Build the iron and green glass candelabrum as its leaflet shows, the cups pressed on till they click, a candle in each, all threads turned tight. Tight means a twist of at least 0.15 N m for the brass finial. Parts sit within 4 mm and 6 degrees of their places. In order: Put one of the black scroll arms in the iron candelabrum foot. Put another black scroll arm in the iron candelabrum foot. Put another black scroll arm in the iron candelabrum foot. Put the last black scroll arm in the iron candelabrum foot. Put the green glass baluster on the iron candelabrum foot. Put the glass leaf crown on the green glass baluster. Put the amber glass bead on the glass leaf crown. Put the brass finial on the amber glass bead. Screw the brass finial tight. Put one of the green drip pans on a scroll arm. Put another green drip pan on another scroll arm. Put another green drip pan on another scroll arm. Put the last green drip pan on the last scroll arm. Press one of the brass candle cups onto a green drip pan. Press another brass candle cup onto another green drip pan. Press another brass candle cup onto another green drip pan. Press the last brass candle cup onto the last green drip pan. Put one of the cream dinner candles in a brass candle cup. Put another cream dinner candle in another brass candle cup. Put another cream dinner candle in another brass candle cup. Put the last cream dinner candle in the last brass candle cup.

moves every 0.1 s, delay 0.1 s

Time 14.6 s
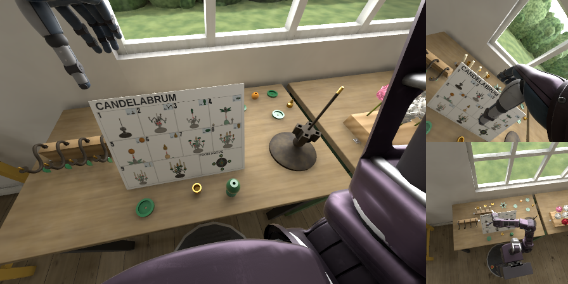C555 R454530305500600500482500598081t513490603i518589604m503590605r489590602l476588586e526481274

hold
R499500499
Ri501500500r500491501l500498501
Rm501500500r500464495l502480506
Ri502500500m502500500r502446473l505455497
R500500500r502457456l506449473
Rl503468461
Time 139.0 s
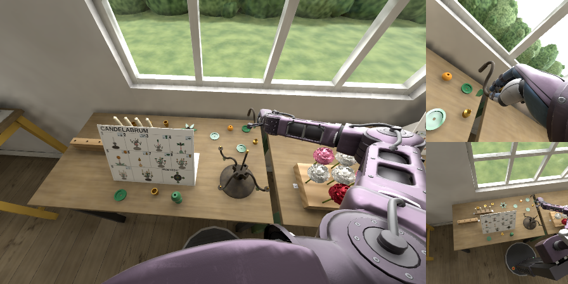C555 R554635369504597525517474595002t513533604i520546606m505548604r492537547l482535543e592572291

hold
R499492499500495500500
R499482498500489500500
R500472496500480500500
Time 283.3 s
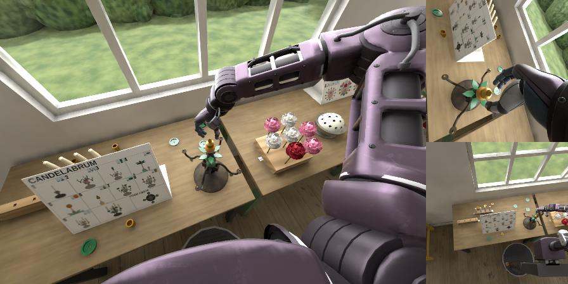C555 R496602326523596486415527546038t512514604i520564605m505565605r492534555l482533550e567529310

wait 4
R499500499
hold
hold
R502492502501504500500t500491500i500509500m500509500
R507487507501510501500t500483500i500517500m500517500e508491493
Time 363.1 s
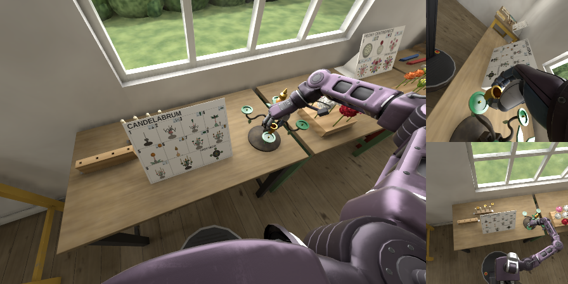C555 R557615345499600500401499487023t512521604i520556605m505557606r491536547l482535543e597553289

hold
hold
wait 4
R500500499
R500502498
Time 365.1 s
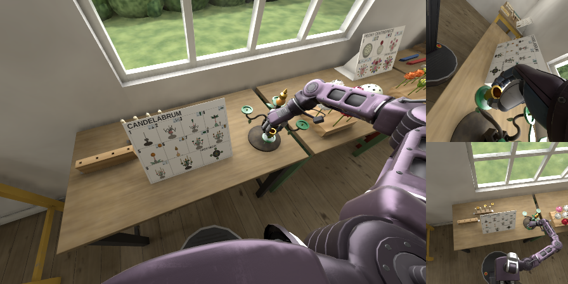C555 R558622345502600504401503487023t512521604i520556605m505557605r491536547l482535543e597555290

R499505499
R499505500
R499505499
R499499499
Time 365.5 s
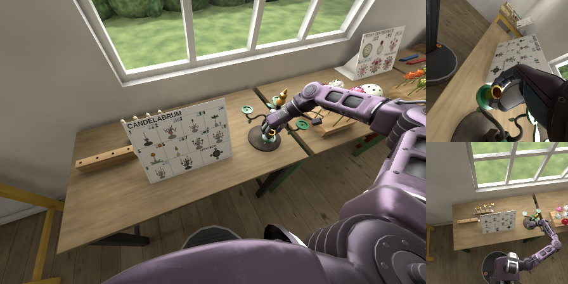C555 R558624345502600504401502487022t512521604i520555605m505557605r491536547l482535543e597556290

hold
hold
hold
hold
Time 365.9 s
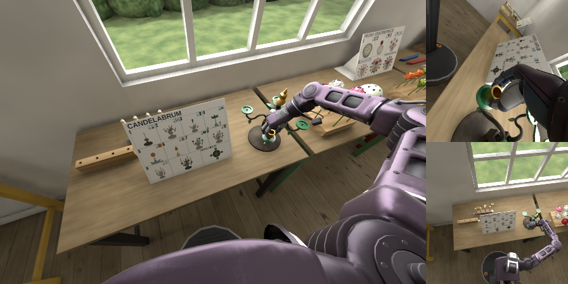C555 R558624345502600504401502487023t512521604i520555605m505556605r491536547l482535543e597556290

hold
R500502499
R500503499t502520494i499491497m500490496r500500501l500500501
R499505500t503531488i498485495m500484493
R499506500t504534485i498483494m500483492
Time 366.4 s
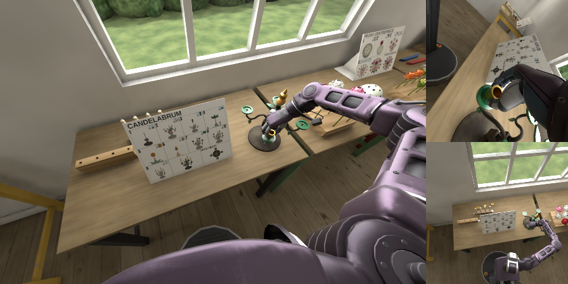C555 R558624345502600504401502487022t512521604i520555605m505556605r491536547l482535543e597556290

R500507500t504534485i498483494m500482492r500501499
R500508500
R500509500l500500499
R500510500
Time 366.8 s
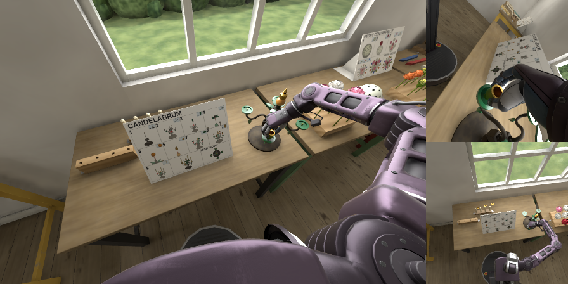C555 R558625345502600504401502487020t511522604i521554605m507556605r491536547l481535543e597557291

hold
hold
hold
R500501500t502519494i498492497m498491497
R500496500t500501500i500500501m500499500
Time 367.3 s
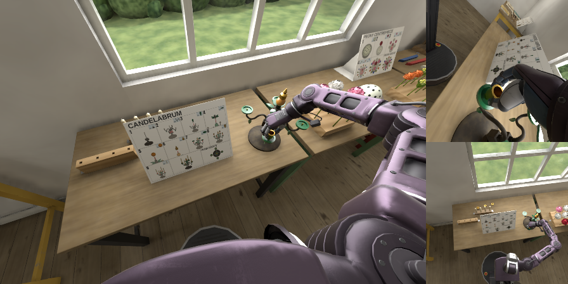C555 R558626346502600504401502487020t511522604i521553605m507555604r491536547l481535542e597557292

R500496500t500498500i500502500m501502500
Rt500496500i500504500m501504500
Rt501491500i500510500m500509500r500500501l500500501
R499497499t501492500i500511500m499510500r500498505l500499503
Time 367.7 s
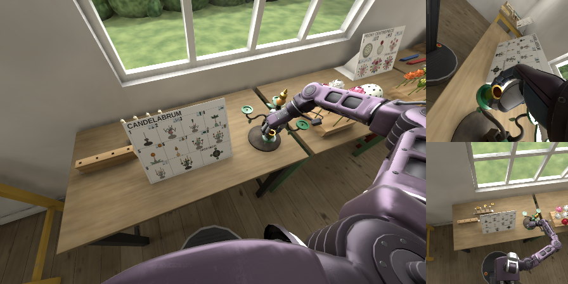C555 R558625345502600504401502487026t511519604i521556605m508558605r491536547l481535542e597557290

R499490499t501496500i499507500m498506500r500499503l501498504
R499482499m498501500r500498505l501499504
R499480499t501501500r500500503l501500502
R499482498l500500501
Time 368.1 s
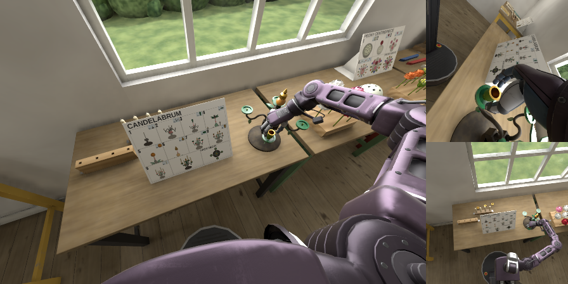C555 R558622345502600504401503487042t512512604i521566605m506567605r491535551l482533546e597556289

R499489499r500500502l500500501
hold
Rl501500501
Rr500500501l501500501
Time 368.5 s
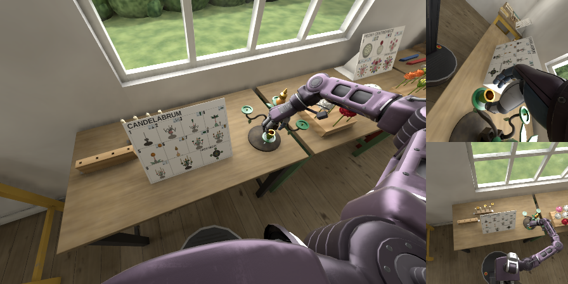C555 R558617345502600504401503487041t513513604i520566605m505566605r491534554l482533548e598554289

Rl500500501
R497495499500501500500t500497500i500503500m500503500r500499501l500500501
R495487500501504500500l500500501
R491475502502510501500
R486465503503517501500
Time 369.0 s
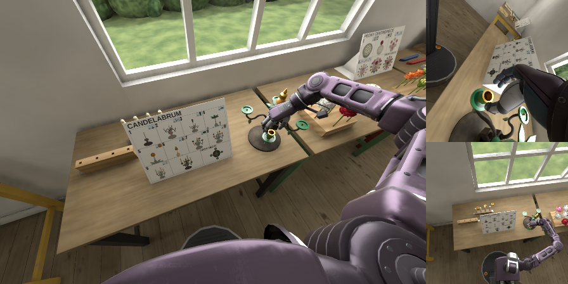C555 R558615345502600504401503488044t513511604i520568605m505568605r491534556l482533549e598554288

R483460504504521501500
R483462503504520501500e507487488
R485470503503515501500e504489493
R488479503502510501500e501492498
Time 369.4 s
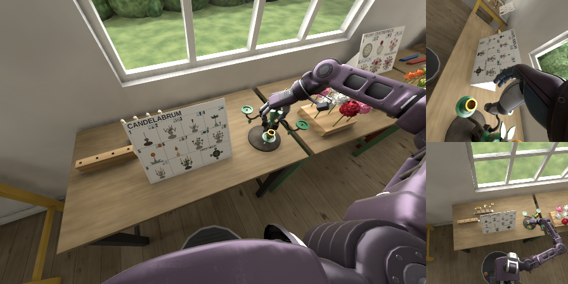C555 R552601347503600508401501513046t512510604i520569605m505569605r491533556l482533550e601550284

R491488502501505500500
hold
hold
hold
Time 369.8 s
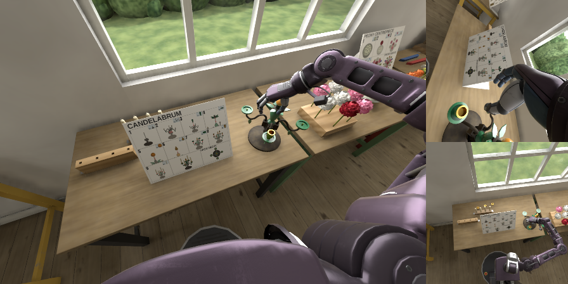C555 R549596348503599510402501522046t512510604i520569605m505569605r491533556l482533550e602547283

hold
B502499505
B505498514
B510497525
B514497534
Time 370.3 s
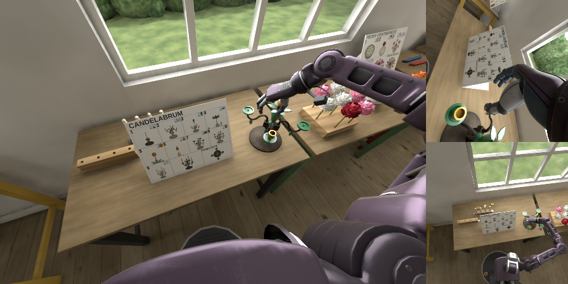C555 R549595348503599510402501521046t512510604i520569605m505569605r491533556l482533550e602547284

B518496544
B521495553
B524494561
B526493567
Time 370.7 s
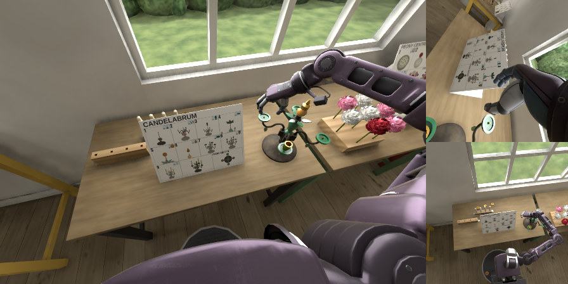C555 R549596348503599510402501521046t512510604i520569605m505569605r491533556l482533550e602547284

B529493573
B531493578
B533493582
B533493583
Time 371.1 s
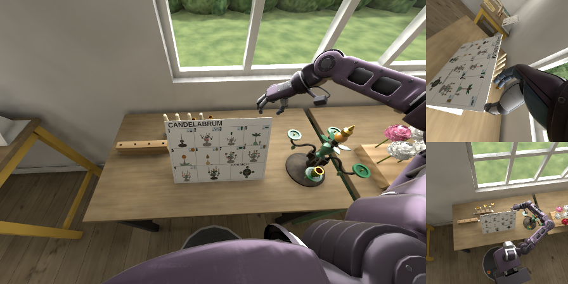C555 R549596348503599510402501521046t512510604i520569605m505569605r491533556l482533550e601547284

B533492583
B532492582
B531493580
B531493578
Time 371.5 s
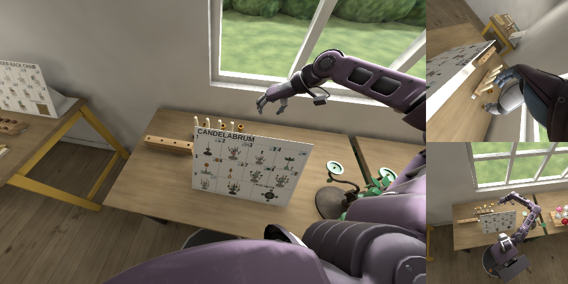C555 R549596348503600509402501521046t512510604i520569605m505569605r491533556l482533550e602547283

B529493572
B527494567
B523495560
B520495552
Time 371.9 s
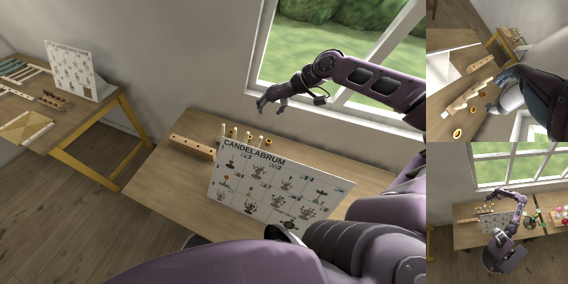C555 R549596348503600509402501521046t512510604i520569605m505569605r491533556l482533550e601547283

B517495543
B513496533
B509498523
B505499513
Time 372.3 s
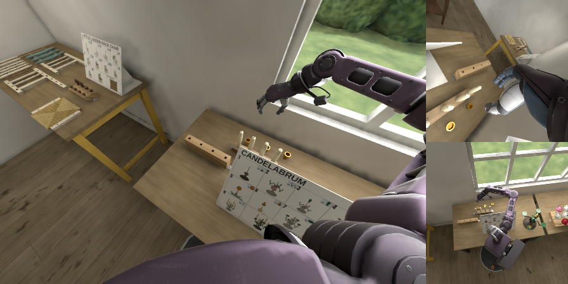C555 R549596348503600509402501521046t512510604i520569605m505569605r491533556l482533550e602547283

hold
hold
hold
hold
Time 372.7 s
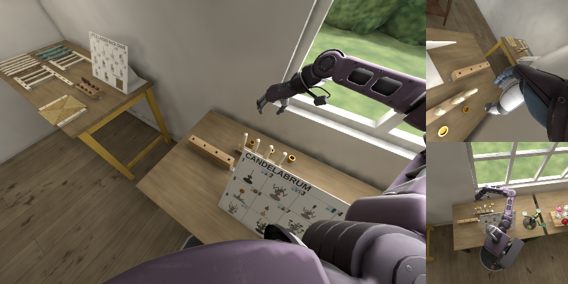C555 R549596348503599510402501521046t512510604i520569605m505569605r491533556l482533550e602547283

hold
R504507500
R509516500500501500500
R517531500500502500500
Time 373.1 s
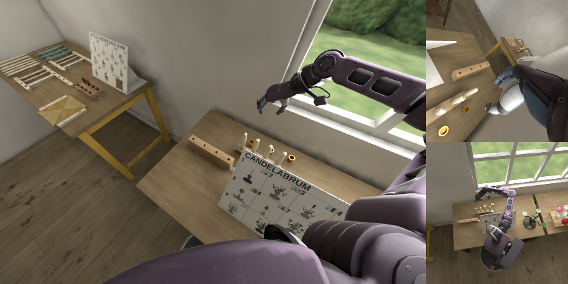C555 R550596348503599510402501521046t512510604i520569605m505569605r491533556l482533550e602547283

R521543501501503500500
R524553502501503500500
R525558502501504500500
R525560502501505499500
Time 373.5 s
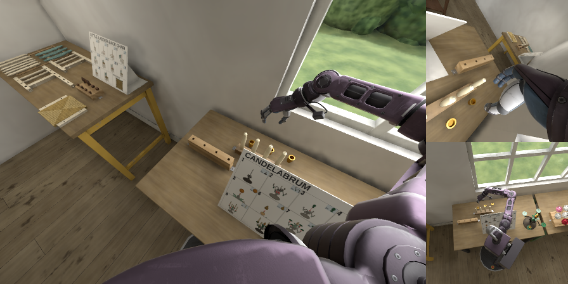C555 R557611349503599510403500524046t513510604i520569605m505569605r491533556l482533550e603552282

R524561501501505499500e495518505
R521558501501504499500e492519509
R518553501502504500500e491521509
R513545500
